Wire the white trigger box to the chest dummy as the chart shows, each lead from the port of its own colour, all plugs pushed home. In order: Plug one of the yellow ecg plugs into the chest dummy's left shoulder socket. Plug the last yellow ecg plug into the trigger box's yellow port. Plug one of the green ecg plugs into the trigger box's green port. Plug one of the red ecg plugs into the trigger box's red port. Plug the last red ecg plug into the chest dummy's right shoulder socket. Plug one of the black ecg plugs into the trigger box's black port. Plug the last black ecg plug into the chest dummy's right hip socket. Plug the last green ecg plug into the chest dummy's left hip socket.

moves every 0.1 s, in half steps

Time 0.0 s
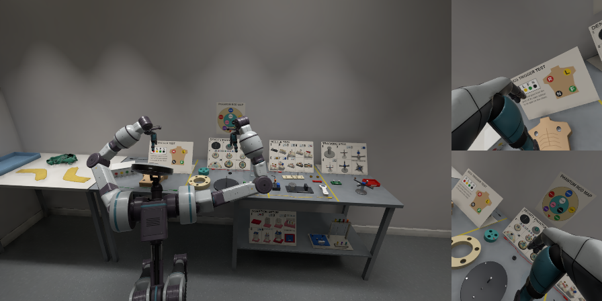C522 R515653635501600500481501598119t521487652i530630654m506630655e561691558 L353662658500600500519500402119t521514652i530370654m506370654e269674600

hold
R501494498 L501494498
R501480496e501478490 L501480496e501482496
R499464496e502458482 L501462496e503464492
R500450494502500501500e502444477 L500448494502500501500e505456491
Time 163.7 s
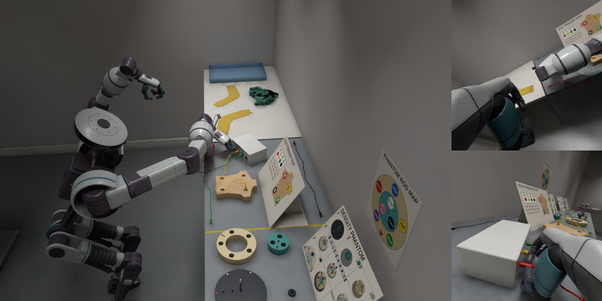C536 R495835704547588505544482412000t524544632i528569635m509556578e439783616 L377757739501600500403501476009t524463633i526421635m508446593e276782765

R503502499t499500500i500499500
R503502499i500501500
R500498500t500500499
R495482497t500500499i500501499
R488464492t501499499e506474492
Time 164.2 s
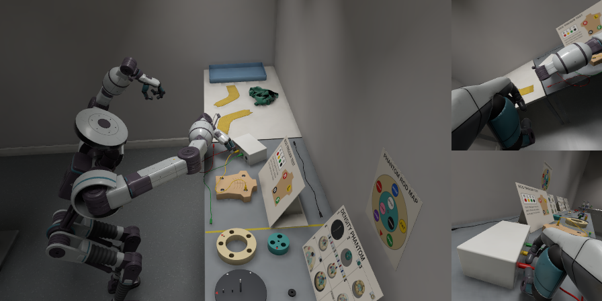C536 R494832704546588505544482412001t523542632i528571635m509556578e439782615 L377757740501600500403501476009t524463633i526421635m508446593e276782765

R483452489t500495501i499505500m500500501e506456487
R480448490499496502500t501494501i499508501m500499506e506444483
R476446499503484504500t501496501m500500507e513446473
R470450507505472504500t501499500i499503500m500500507
R466466510506460505500i499501500m500500507
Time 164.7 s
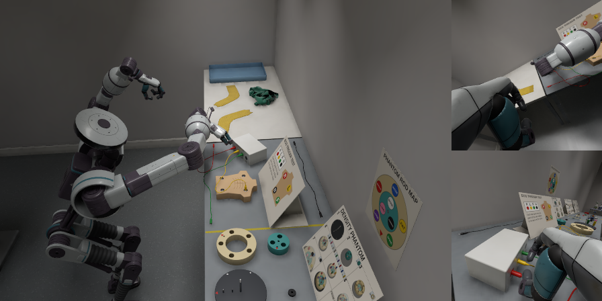C536 R488819704544589514557485420010t524537633i527579635m509555586e443769608 L377757739501600500403501476009t524463633i526421635m508446593e276782765

R462482515508452506500m500499506
R461494516508448506500m500499505e530484430
R460498518508446506500e528486429
R460502518508446506500
R462508519508446506500
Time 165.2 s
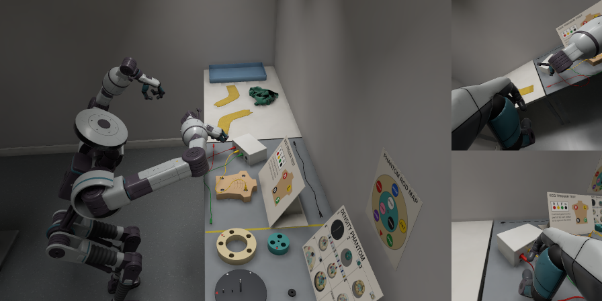C536 R476818709526589538589493455009t524537633i526579635m509554593e450766591 L377757739501600500403501476009t524463633i526421635m508446593e276782765

R463514520510446507500e524516434
R462526519510448507500
R465538516508454506500
R472550515508460506500
R482550514506470505500e511540468
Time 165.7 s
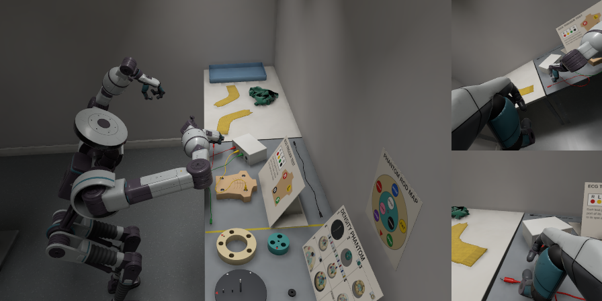C536 R466826714504587550600499495009t524537633i526579635m509554593e455774577 L377757739501600500403501476009t524463633i526421635m508446593e276782765

R489544508505480503500e507526477
R494526504e503516488
Re502512496
hold
hold
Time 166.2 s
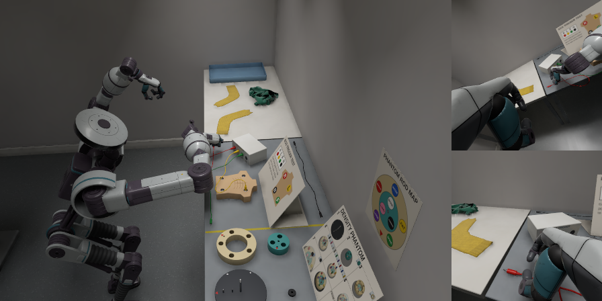C536 R464831715500586551600500501009t524537633i526579635m509554593e456778574 L377757739501600500403501476009t524463633i526421635m508446593e276782765

hold
hold
hold
R500514518500498500500
R502528537
R503538544500498500500e491520536
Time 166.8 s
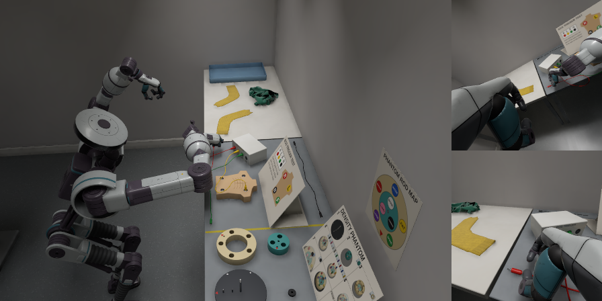C536 R465835720499586551600500502009t524537633i526579635m509554593e456780578 L377757739501600500403501476009t524463633i526421635m508446593e276782765

R503536539e491516531
R500530527e493516523
R500524513e497516512
R499524506e498514508
R500524504
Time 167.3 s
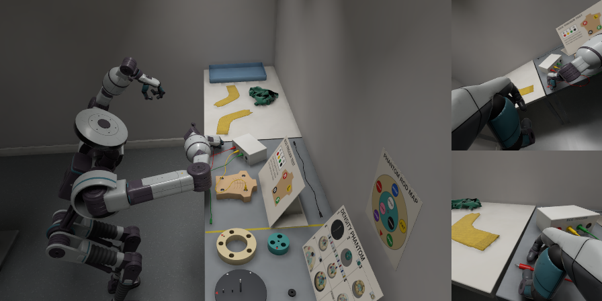C536 R465843725499586551600500502009t524537633i526579635m509554593e454784584 L377757739501600500403501476009t524463633i526421635m508446593e276782765

R501514503
hold
R502506501t499500501
Rt499500502
Ri500498500
Rt499504501i500495500
R502508501500500500500
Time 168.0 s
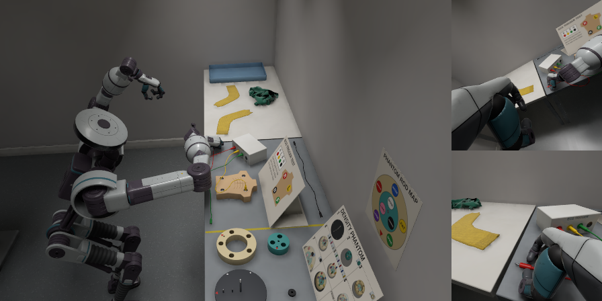C536 R465843726499586552600500502007t525538633i526577635m509554593e454785584 L377757739501600500403501476009t524463633i526421635m508446593e276782765

Ri501495500
Ri500495500
Rt499502500i500495500
Rt499503500i500495500
Rt499503501i501495500
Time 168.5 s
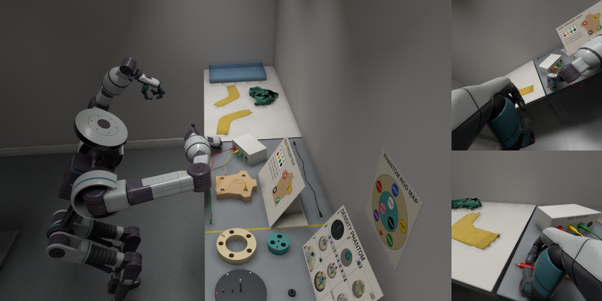C536 R464843726499586552600500502000t525542633i527570636m509554593e454785584 L377757739501600500403501476009t524463633i526421635m508446593e276782765

Rt499500500i500499499
Rt499502499i500498498m500500498
Rt500504498i501496497m500499496
hold
Rt500505499i501495498m500500496
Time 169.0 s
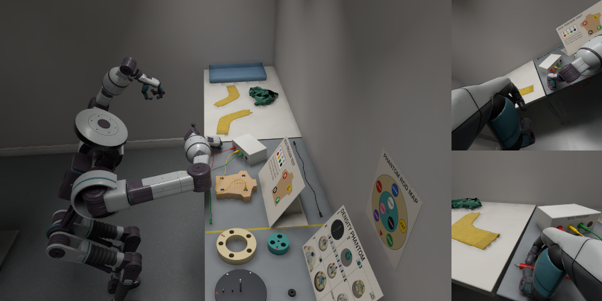C536 R464843726499586552600500502000t525542632i528568635m509553589e454785584 L377757739501600500403501476009t524463633i526421635m508446593e276782765

Rm500500496
Rm500500496
Rt499506499m500500496
Rm500500496
hold
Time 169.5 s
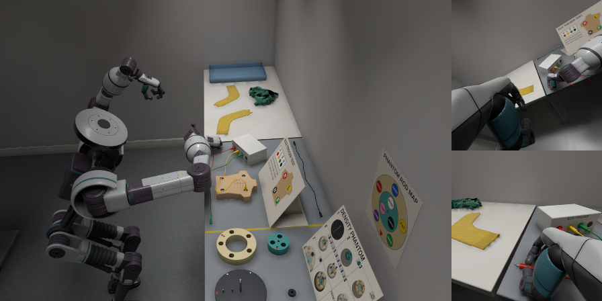C536 R464843726499586552600500502000t525542632i528568635m509554583e454785584 L377757739501600500403501476009t524463633i526421635m508446593e276782765

Rm500501497
hold
R504506500
R504500500m500501498
R504494500
R502488501
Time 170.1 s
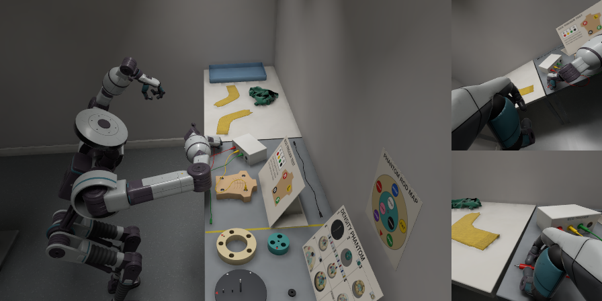C536 R465842726499586551600500502000t524543633i528568635m509555579e454785584 L377757739501600500403501476009t524463633i526421635m508446593e276782765

R500480500t501504498i500497498
R498474499t501502499i500498499m500500502
R498470499m500500503e500478496
R500470500m500500504
R500472500
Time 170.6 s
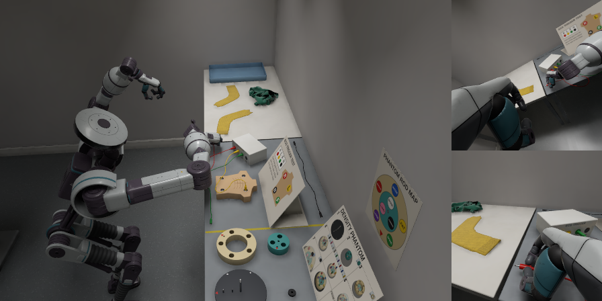C536 R465835726499586552600500502000t524543633i527568636m509555581e454781584 L377757739501600500403501476009t524463633i526421635m508446593e276782765

R500486500
hold
hold
R500500500
R501494498t501503499m500499501
R504472491495498497500t501506498i501495498
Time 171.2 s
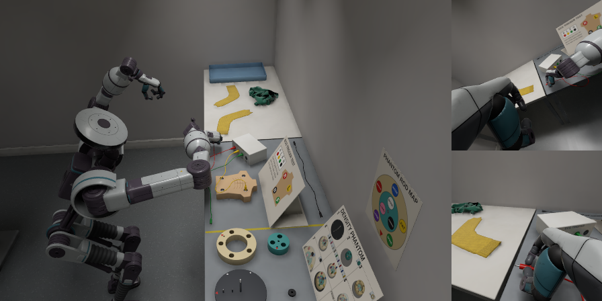C536 R465833726499586552600500502000t525543633i527568636m509555583e454780584 L377757739501600500403501476009t524463633i526421635m508446593e276782765

R510448480489494495500t501507497i501494497m500500498e501450489
R516424468484492492500t501507496i501493496e501432480
R522414455479490488500m500501497e498422477
R527418444474488485500t501509496i502491495m500501498e496420471
R532430440470486483500t501507497i502493496m500501498e493424468
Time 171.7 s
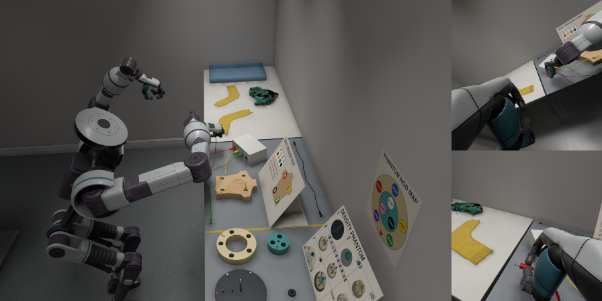C536 R470815715504593537599491511000t525543633i527568636m509556580e454763578 L377757739501600500403501476009t524463633i526421635m508446593e276782765

R533444438468486484500e493434470 Le502500501
R533456438466486483500t501509496i501491495e493444470
R533466438469486482500t501510495i501490494e492448471
R533478438469488482500t502512494i502489493e493456470
R533482438469488482500t501510495i502490494e492458471
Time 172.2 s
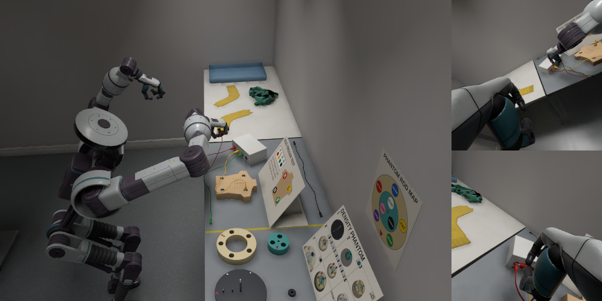C536 R480804697517598511594481528000t525543633i527568636m509556579e452748569 L377757739501600500403501476009t524463633i526421635m508446593e276782765

R533488438469486482500t501509496i502491495e492462471
R533492438469486482500t501506497i501494497m500500499e493468470
R531494437469486482500e493470470
R531500437468488484500e493472470
R531502437468488484500e493474470
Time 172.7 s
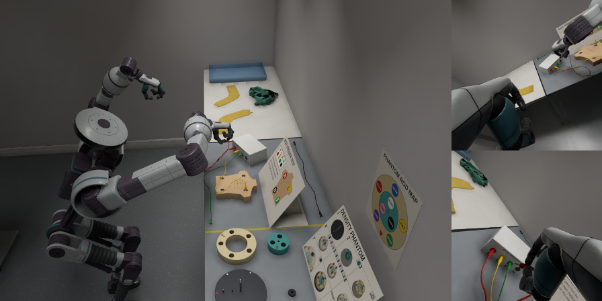C536 R489802679533593486586476546000t525543633i528568636m509556578e450739560 L377757739501600500403501476009t524463633i526421635m508446593e276782765

R531504437469486482500e493476470
R533506436469486482500e492476467
R531508437469488482500e493480470
R532510435469488482500e493482470
R531514437469486482500e499496466
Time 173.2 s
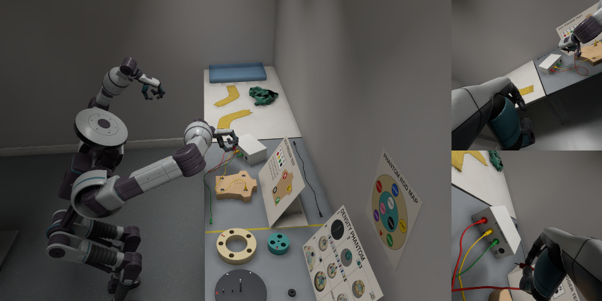C536 R499803661551579466574479563000t525543633i528568636m509556578e448733552 L377757739501600500403501476009t524463633i526421635m508446593e276782765

R532516435470488483500e510522458
R531520437470488483500
R530524439470488483500t501507497i501493496m500500501
R527528444472488484500i501494497e502510468
R526532448475490488500e512538461
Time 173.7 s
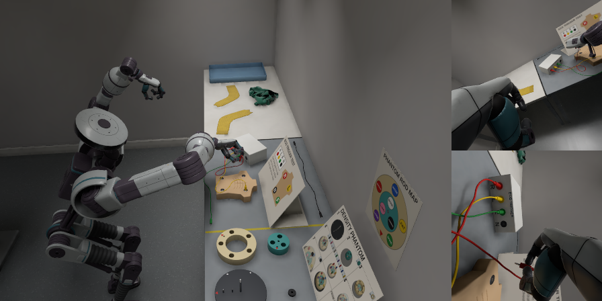C536 R507808644567559455563487577000t525543633i527568636m509556579e450737541 L377757739501600500403501476009t524463633i526421635m508446593e276782765

R521534457480492490500
R519532467485494490500i501493496
R509518482i501494497
hold
hold
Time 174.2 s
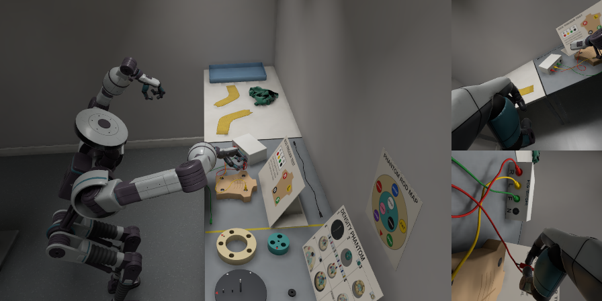C536 R511814637573549452559492581000t525543633i528568636m509556579e451742536 L377757739501600500403501476009t524463633i526421635m508446593e276782765

hold
hold
hold
hold
hold
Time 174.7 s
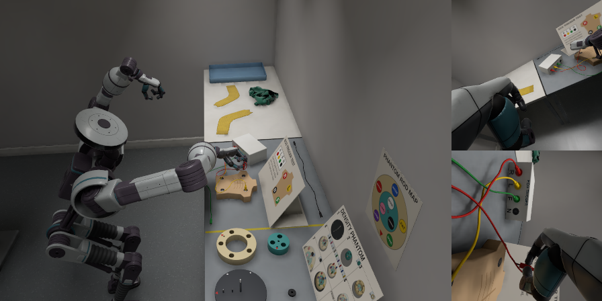C536 R511814637573549452559492581000t525543633i528568636m509556579e451742536 L377757739501600500403501476009t524463633i526421635m508446593e276782765

R496510498494506499500
R493522496490516497500
R491532496487524496500i501493496
R491532496485526495500
R494526499488522497500t501509496i502491495e505512563
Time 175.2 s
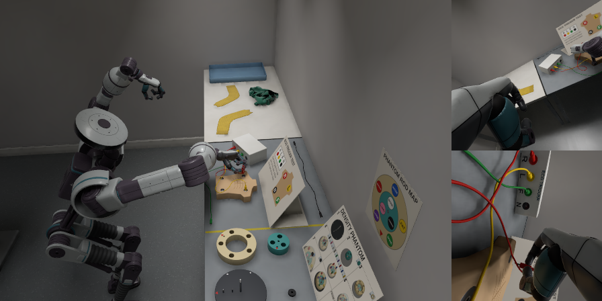C536 R509820635565541436571498570000t525543633i527568636m509556579e453745547 L377757740501600500403501476009t524463633i526421635m508446593e276782765

R502518505492518498500t501510495i502490494e503510553
R508508511496514498500t501512494i502489493e501506543
R512504512498510499500t501511495i502490494e501508534
R508502511t501507497i501494497m500500499
Rt501506497
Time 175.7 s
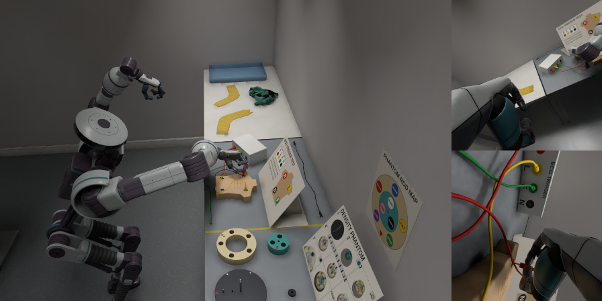C536 R511822637559539429577499563000t525543633i527568636m509556578e453747557 L377757740501600500403501476009t524463633i526421635m508446593e276782765

R500500500
hold
hold
hold
hold
R501502498496500498500
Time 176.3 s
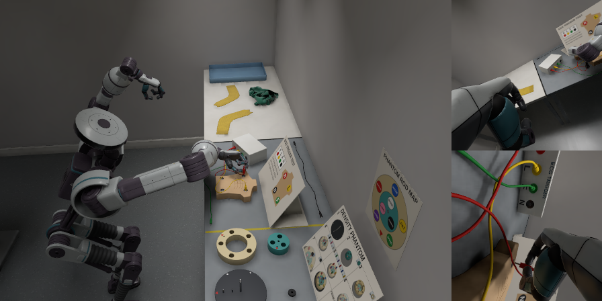C536 R511822637559538429577499564000t525543633i527568636m509556578e453747557 L377757739501600500403501476009t524463633i526421635m508446593e276782765

R501504498493500496500
R500504500
R500504500
R500506500e504512502
R500508500e506520496
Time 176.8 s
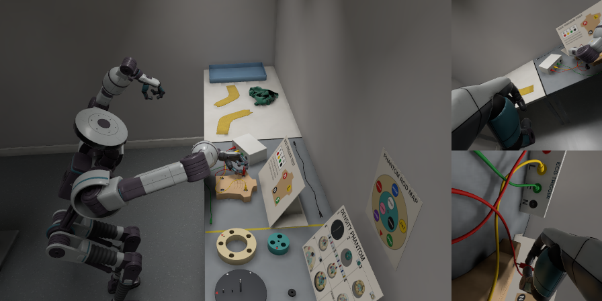C536 R511823636560536428577500564000t525543633i527568636m509556578e453748558 L377757739501600500403501476009t524463633i526421635m508446593e276782765

R501508498e508526493
R501508498e507524495
R500508500t501507497m500500501e505518494
Rt501509496i502492496
Rt502510495i502490495
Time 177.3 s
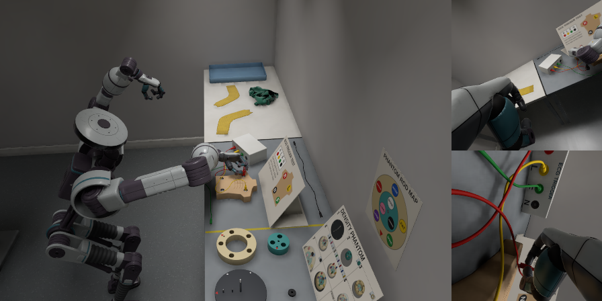C536 R511824636560536428577499564000t525543633i528568636m509556579e455753556 L377757739501600500403501476009t524463633i526421635m508446593e276782765

Rt502512494i502489493
Rt502513493i502487492
Rt502515493i503486492
Rt502513494i503488493
Rt502509496i502491495m500500499
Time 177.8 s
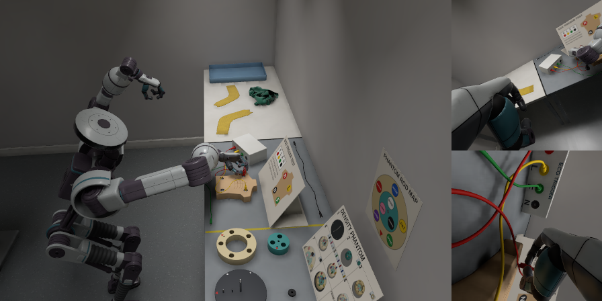C536 R511824636560536428577499564000t525544633i529569636m509556579e455753556 L377757739501600500403501476009t524463633i526421635m508446593e276782765

Rt501507497i501492496
R498504499t501508496i500491495
R499506497503502499500t501506497i500493496
R501508498t502507496
R501508498t502508495i502491495
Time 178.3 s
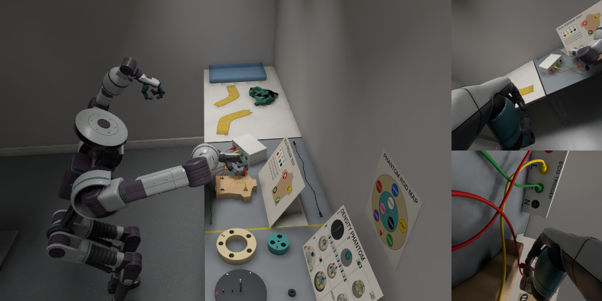C536 R511825636559536428578498563000t525544633i527568636m509556578e455753556 L377757739501600500403501476009t524463633i526421635m508446593e276782765

R500510500t502510495i502490494
Rt502512494i502489493m500500501
Rt503513494i502487493
Rt503514493i503486492
hold
hold
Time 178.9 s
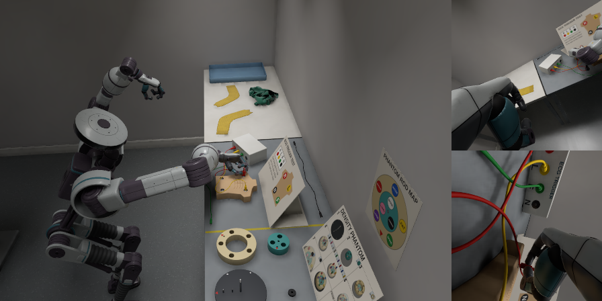C536 R511826636559536428578498563000t524544633i527568636m509556579e455754556 L377757739501600500403501476009t524463633i526421635m508446593e276782765

R500504500t502507497i502493496
R500502500t500501500i500499500
Rt500499500i500501500
R501502498
R501500498t500499500i500501500
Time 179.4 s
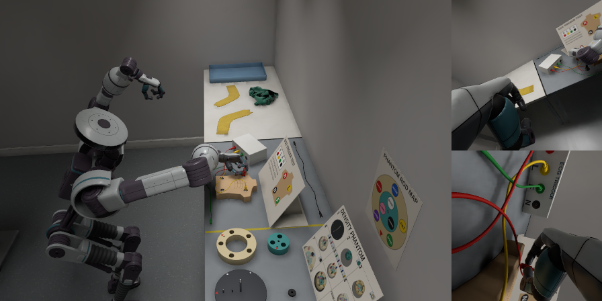C536 R511826636559536428578498563000t524543633i527570636m509556579e455754556 L377757739501600500403501476009t524463633i526421635m508446593e276782765

Rt500498500i499502500
R504498497504498497500t500494500i499506499m500500501
R505498494505498494500t500492500i498511499m500499506
R506498492506500492500t500495500i499508499m500500507
R505498494505500494500t500499500m500500507
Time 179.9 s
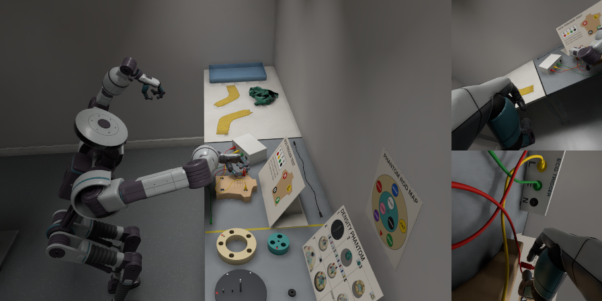C536 R512825635561536430577493563012t524536633i526580635m509556585e455754554 L377757739501600500403501476009t524463633i526421635m508446593e276782765

R504498497503500495500t500501500m500500507
Ri500499500m500499506
hold
Rm500499502
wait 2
R501500498t500503500i500497500
Rt500504500i500495500
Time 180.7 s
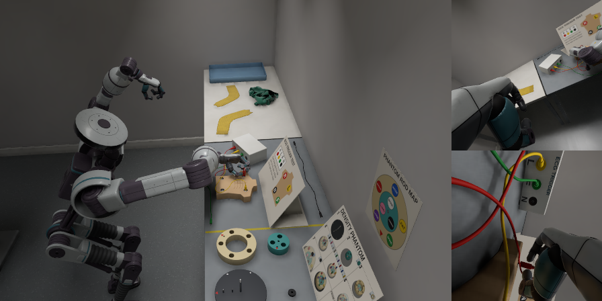C536 R512825634562536430577491563009t524537633i526578635m509554593e456754554 L377757739501600500403501476009t524463633i526421635m508446593e276782765

hold
Rt500503500i500495500
Ri500495500
Rt500503500i501495500
Rt500498500i501495500
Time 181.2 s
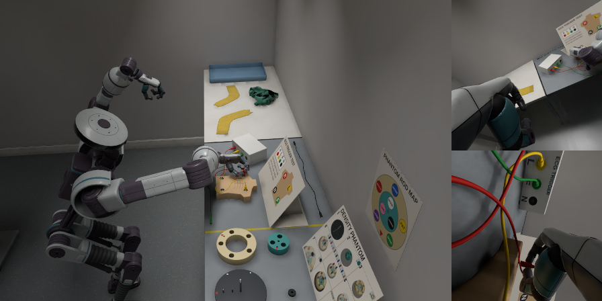C536 R512825634562536430577491563001t524541633i527571636m509554593e456754554 L377757739501600500403501476009t524463633i526421635m508446593e276782765

Rt500502499i500498499
Rt501508497i501494496m500500497
Rt502514494i502489493m500499496
R500502500t502514493i503488493m500500496
R499504502t502514494i503487493m500500496
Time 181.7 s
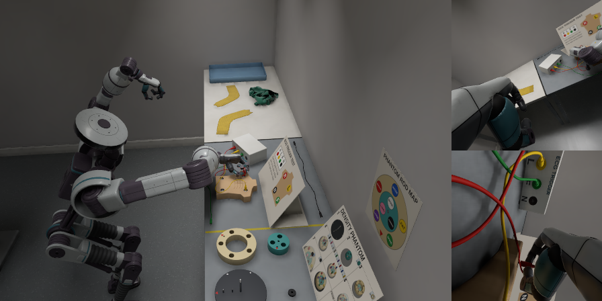C536 R512825634562536430577491563000t524543632i528569634m509554589e456754554 L377757739501600500403501476009t524463633i526421635m508446593e277782765

R499508502m500500496
R499512502m500500496
R497516501m500500496
R497518501
R499520502i497486492m500500496
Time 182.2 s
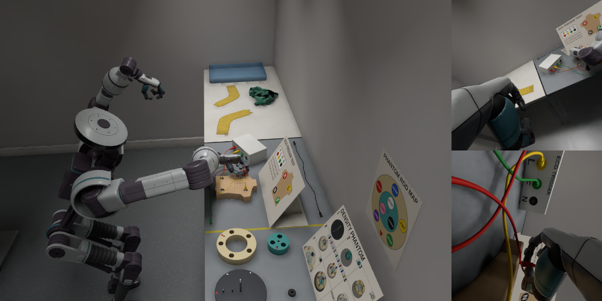C536 R512826634562536430577490563000t522545632i533569635m509554583e456756554 L377757739501600500403501476009t524463633i526421635m508446593e276782765

R499522502e501506507
Ri495488493m500501498e500502509
hold
Rt505514494i496487493m500502499
hold
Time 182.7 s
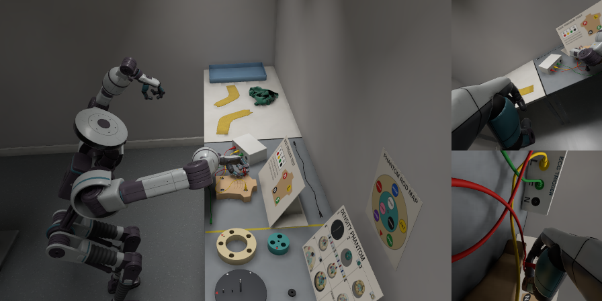C536 R512828635562536430577490563000t521545632i528568634m509555579e456756555 L377757739501600500403501476009t524463633i526421635m508446593e276782765

hold
R497506501
hold
hold
R500504500i503486493
R500502500t504509496i501492495m500499503
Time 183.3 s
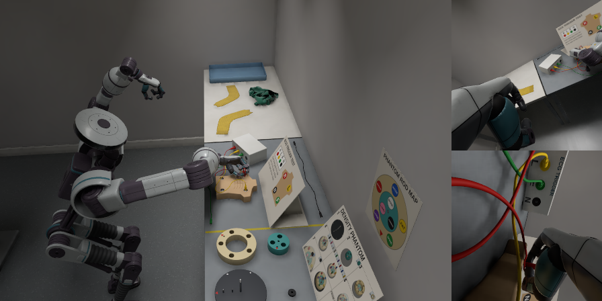C536 R512828634562536430577491563000t521545632i527568635m509556579e456756555 L377757739501600500403501476009t524463633i526421635m508446593e276782765

Rt504500499i500503499m500498509
R500502500t503494500i499510500m499500509
Rt503493502i499511501m499499510
R500498500t502494501i499508501m500500503
R499490502t501496501i499503501m500500503
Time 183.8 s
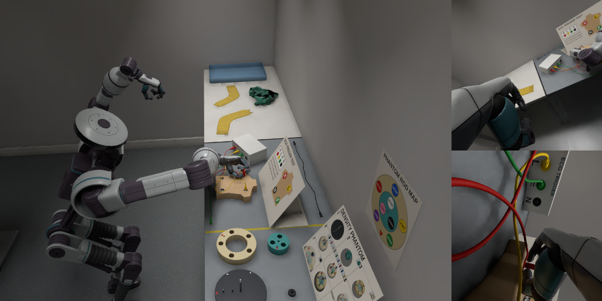C536 R512828634562536430577491563009t524538634i526579635m508554591e456756555 L377757739501600500403501476009t524463633i526421635m508446593e276782765

R496482503t501497500m500500502
R496486503t499500500i500499500
hold
Rt499502500
hold
hold
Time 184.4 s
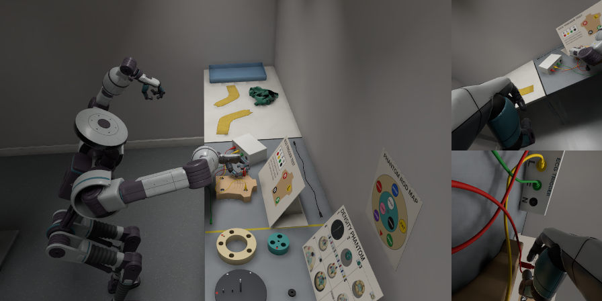C536 R512826635562536430577491563009t524537634i526579636m508554593e456755554 L377757739501600500403501476009t524463633i526421635m508446593e276782765

hold
Rt500502500i500496500
Rt500504500i500495500
Ri501495500
Rt500503500i501495500
Rt500503500i501495500
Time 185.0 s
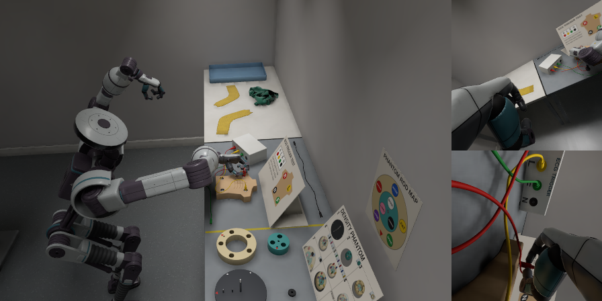C536 R512826635562536430577491563002t524541634i527573636m508554593e456755554 L377757739501600500403501476009t524463633i526421635m508446593e276782765

Rt500498500i500495500
Ri500498500
Rt501505497i501495497m500500499
Rt501512495i502491494m500500496
Rt502516493i503487492
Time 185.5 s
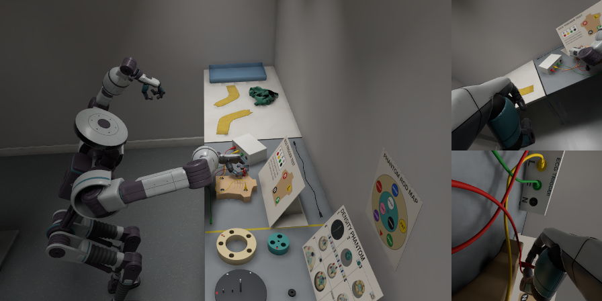C536 R512826635562536430577491563000t524543633i528569635m508554590e456755554 L377757739501600500403501476009t524463633i526421635m508446593e276782765

Rm500500496
Rt502514494i502486493m500500496
Rm500500496
Rm500500496
Rm500500496
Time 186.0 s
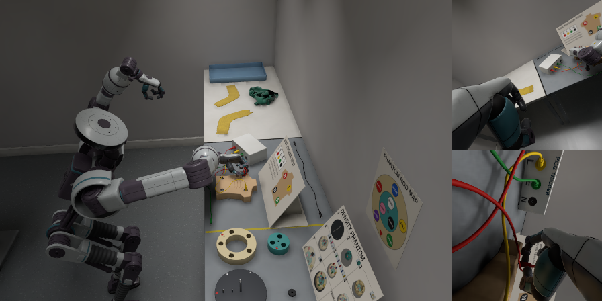C536 R512825635562536430577490563000t525543633i538567635m508554584e456755554 L377757739501600500403501476009t524463633i526421635m508446593e276782765

hold
Rt502514493m500500496
hold
Rt503514493i493487492m500501498
hold
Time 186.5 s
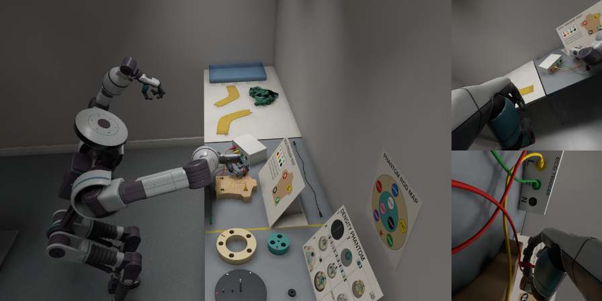C536 R512826635562536430577490563000t524543633i530569635m508555579e456755554 L377757739501600500403501476009t524463633i526421635m508446593e276782765

R497504501
R500504500i502488493
R499508502
R501510503
R501512503
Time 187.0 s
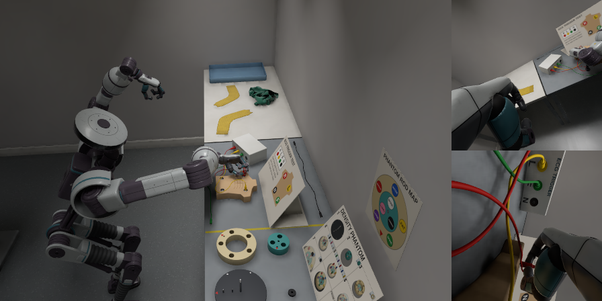C536 R512826635562536430577491563000t523544632i528568635m508555579e456755555 L377757739501600500403501476009t524463633i526421635m508446593e276782765

R499516502
hold
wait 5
R500512500
R501512498
hold
